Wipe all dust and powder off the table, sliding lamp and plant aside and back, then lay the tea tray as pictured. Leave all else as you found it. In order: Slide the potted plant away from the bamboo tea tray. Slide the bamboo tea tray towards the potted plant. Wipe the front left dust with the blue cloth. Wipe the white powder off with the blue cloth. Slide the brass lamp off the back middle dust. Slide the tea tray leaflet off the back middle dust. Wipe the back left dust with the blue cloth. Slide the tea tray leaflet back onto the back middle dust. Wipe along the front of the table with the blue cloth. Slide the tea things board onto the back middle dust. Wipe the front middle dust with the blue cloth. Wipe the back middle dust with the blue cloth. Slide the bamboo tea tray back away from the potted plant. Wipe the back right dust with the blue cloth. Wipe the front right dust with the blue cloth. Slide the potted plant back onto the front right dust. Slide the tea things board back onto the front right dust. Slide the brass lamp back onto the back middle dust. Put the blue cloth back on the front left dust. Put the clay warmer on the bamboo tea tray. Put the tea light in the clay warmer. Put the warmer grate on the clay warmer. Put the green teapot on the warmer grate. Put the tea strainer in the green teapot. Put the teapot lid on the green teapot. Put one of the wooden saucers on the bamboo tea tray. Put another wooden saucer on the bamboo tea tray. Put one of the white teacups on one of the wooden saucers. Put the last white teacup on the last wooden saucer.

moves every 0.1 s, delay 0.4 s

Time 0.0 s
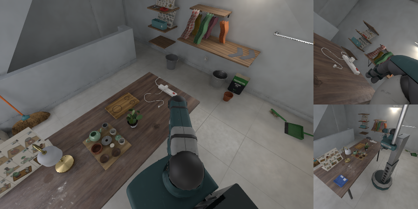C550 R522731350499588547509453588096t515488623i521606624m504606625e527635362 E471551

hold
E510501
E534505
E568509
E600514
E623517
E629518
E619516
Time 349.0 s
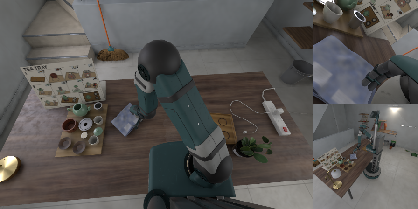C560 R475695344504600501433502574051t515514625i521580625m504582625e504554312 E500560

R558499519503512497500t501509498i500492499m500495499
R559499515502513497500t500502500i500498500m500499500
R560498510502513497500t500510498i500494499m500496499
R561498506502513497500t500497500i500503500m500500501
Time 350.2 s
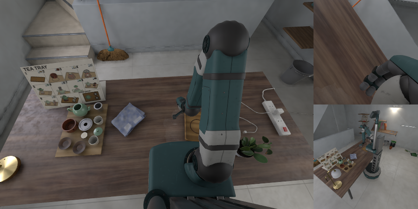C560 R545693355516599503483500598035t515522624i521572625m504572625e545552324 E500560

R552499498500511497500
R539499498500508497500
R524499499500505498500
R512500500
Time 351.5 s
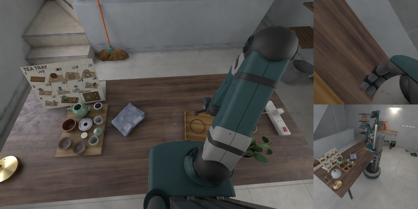C560 R580693354523597498510500599035t515522624i521572625m504572625e567554321 E500560

R500515500
R499509500
hold
R500500500
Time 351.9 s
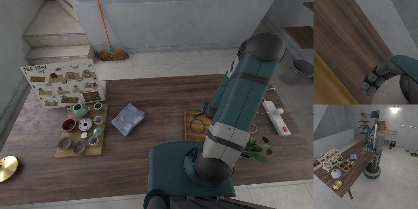C560 R580703353524597498510500600035t515522624i521572625m504572625e570564328 E500560

Rt500505500i500496500m500496500
hold
Ri500496500m500496500
Rt500504500i500496500m500496500
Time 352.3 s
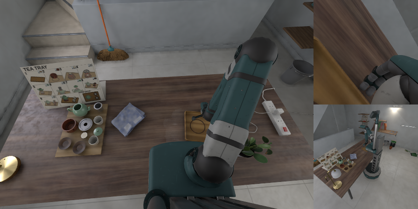C560 R580706353524597498509500600035t515522624i521572625m504572625e571566330 E500560

Rt500503500i500496500m500496500
Rt500503500i500496500m500496500
Rt500504500i500495500m500495500
Ri500495500m500496500
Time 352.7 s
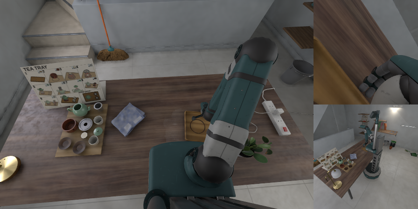C560 R580706353524597498509500600027t515526624i521568625m504568625e571566330 E500560

Rt500504500i500495500m500495500
Rt500504500i500495500m500495500
Rt500504500i501500500m499500500
Rt500504500m500501500
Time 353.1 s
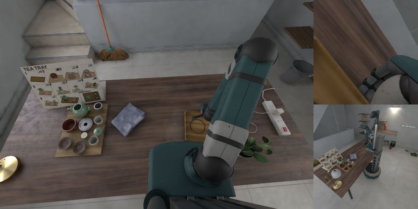C560 R580706353524597498509500600018t515529624i521562625m504562625e571566330 E500560

Rt500504500
Rt501504500i500501500
Rt501505500
Rt501505500
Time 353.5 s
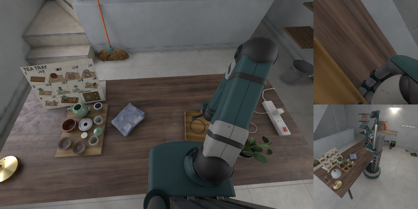C560 R580706353524597498509500600011t515533624i521559626m504560626e570566330 E500560

Rt500505500
R500500502i500499500m500499500
R498500510500499501500t501508497i499493498m500496499
R496500520500498501500t502518492i499485495m500492497
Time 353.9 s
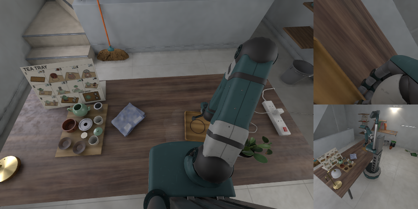C560 R580706353524597498509500600008t515538625i522561626m504561626e570566330 E500560

R494500530500497501500t504525488i499482493m500490496
R492500535500497502500t502517493i499488496m500494498
R492500538500498502500i499490496
R491499538501497502500
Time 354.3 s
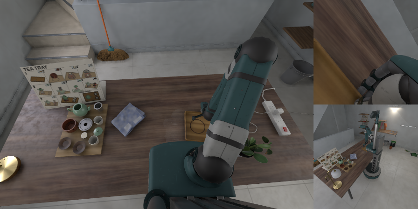C560 R580706356523597498509500600002t515541624i521559625m504559625e569566330 E500560

R491500539501497501500
R491500539500497501500
R491500539500497501500
R491500539500497501500m500496498
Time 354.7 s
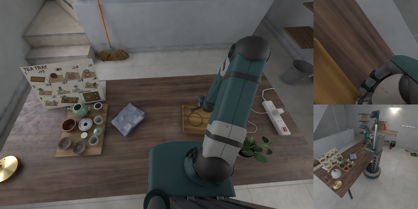C560 R577706370521598499505500600001t515541624i521557625m504557625e564566332 E500560

R491499538501497501500
R490500538501497501500
R490500538
R491500539500497500500
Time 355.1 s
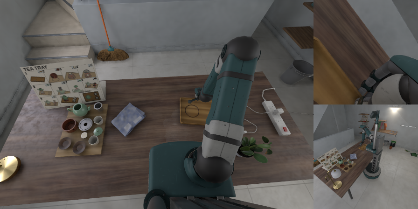C560 R574706386519598499500501600001t515541624i521557625m504557625e561569335 E500560

R491500537500497500500
R491500534501497500500t501518492i499489496
R493499527t501517493
R495500519
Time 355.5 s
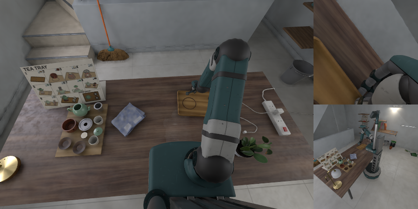C560 R570706403518598500497500600001t515541624i521557625m504557625e558574339 E500560

R497499510500499500500
hold
hold
R499500500
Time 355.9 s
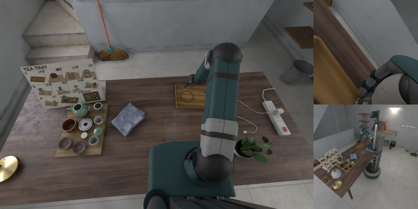C560 R568706415518598501493500600001t515542624i520558625m504557625e556579341 E500560

Rt500513495i500491497m501497499
Rt500504499i500497499m500499500
Rt500499500i500501500m500501500
Rt500497500i500503500m500503500
Rt500495500i500505500m500505500
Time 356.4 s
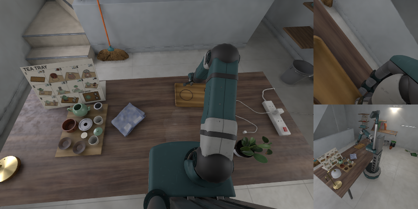C560 R567706417518598501493500600001t515541624i521558625m504557625e556579341 E500560

Rt500484500i500514500m500513500
Ri500509500m500509500
Ri500504500
hold
Rt501499500
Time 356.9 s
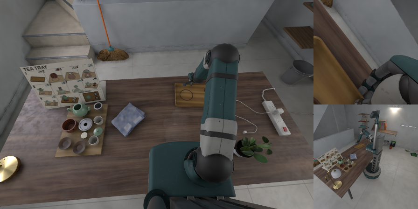C560 R567706417518598501493500600015t515534624i521565625m504564625e556579341 E500560

R500498500
R500488500
R499476500
R496468501
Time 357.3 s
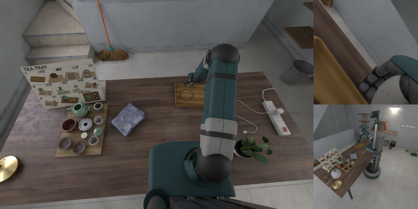C560 R567706417518598501493500600030t515524624i521569625m504569625e556579341 E500560

R490468502500500501500
R474478505500499503500
R459488508500498504500
R450495509500498505500
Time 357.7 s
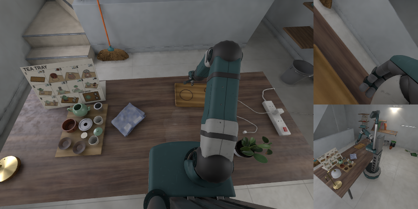C560 R567699417518598501492500600030t515524624i521569625m504569625e555575340 E500560

R447496510500498506500
R445496510499498506500
R444496510499497505500
R444496510499497505500
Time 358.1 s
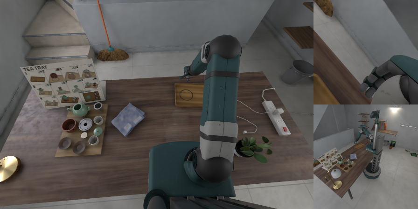C560 R551691420513599502490499600030t515524624i521569625m504569625e548569337 E500560

R447497510499498505500
R458497508499499505500
R471498505
R484499502
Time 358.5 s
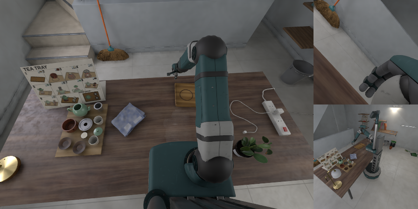C560 R528689424505600501486500599030t515524624i521569625m504569625e538570338 E500560

hold
hold
R500500499500500500500
B499500499
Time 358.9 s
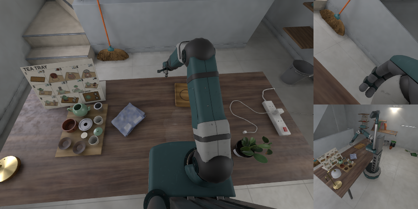C560 R515689427500600500485500599030t515524624i521569625m504569625e532572338 E500560

R500500500 B494500493
B485500481
R501499499 B474501466
B463502452
R501499499 B454502442
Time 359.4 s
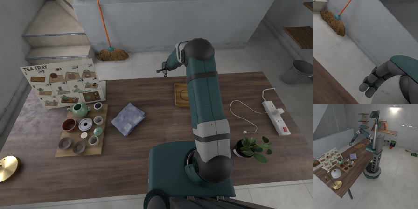C560 R515689427500600500485500599030t515524624i521569625m504569625e532572338 E500560

R501499499 B447503435
B443504428
B441504424
B439504424
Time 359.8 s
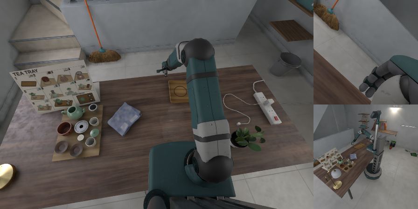C560 R515689427500600500485500599030t515524624i521569625m504569625e534573336 E500560

B441504427
B446504432
B452503440
B459502450
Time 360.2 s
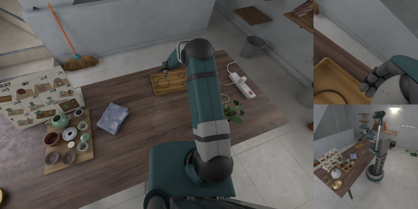C560 R515689427500600500485500599030t515524624i521569625m504569625e534572335 E500560

B469502462
R499501501 B480501475
B491501490
R498501501
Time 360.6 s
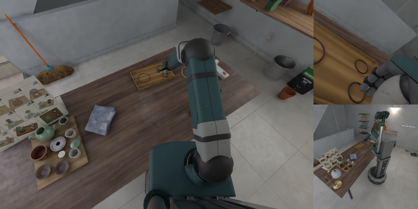C560 R515689427500600500485500599030t515524624i521569625m504569625e533572337 E500560

hold
hold
hold
hold
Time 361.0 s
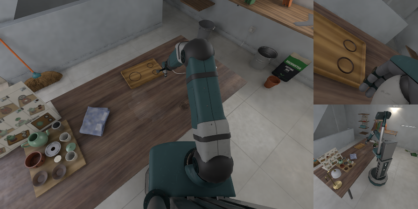C560 R515689427500600500485500599030t515524624i521569625m504569625e532573339 E500560

hold
B499500503
B495500511
B490500524
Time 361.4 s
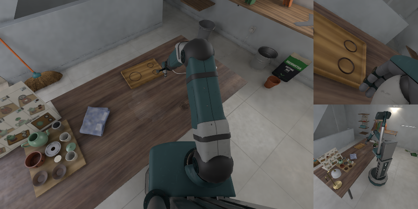C560 R515689427500600500485500599030t515524624i521569625m504569625e532573338 E500560

R499499499 B485499539
B480499553
R499500499 B476499562
B472498570
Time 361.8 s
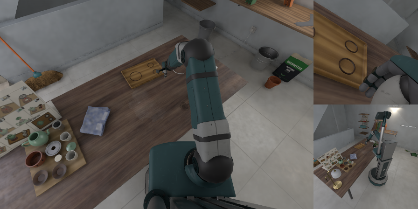C560 R515689427500600500485500599030t515524624i521569625m504569625e531573337 E500560

R499499499 B469498577
B468497581
B468497581
B469497579
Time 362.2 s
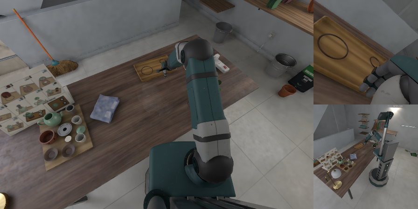C560 R514689427500600500485500599030t515524624i521569625m504569625e529573336 E500560

R501500500500500500500 B470497573
B473498566
B476498556
B481498546
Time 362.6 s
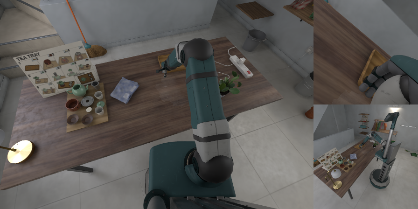C560 R514689427500600500485500599030t515524624i521569625m504569625e529572336 E500560

B486499534
R501501501 B492499519
hold
R502500501
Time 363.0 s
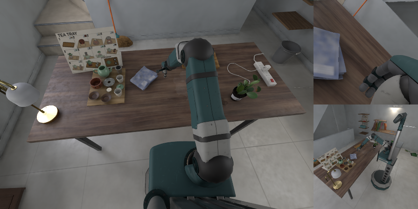C560 R514689427500600500485500599030t515524624i521569625m504569625e530572337 E500560

hold
hold
hold
hold
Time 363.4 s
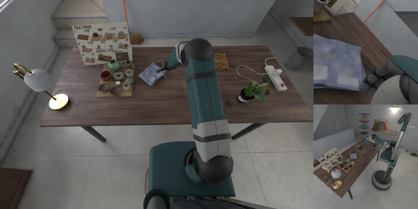C560 R515689427500600500485500599030t515524624i521569625m504569625e532573339 E500560

R499500501t500492500i500509500m500509500 B500500500
R497500502t500480500i500521500m500519501
R495500503500499500500t500469500i500530500m500528501
R495500503t500474499i501527498m500526500
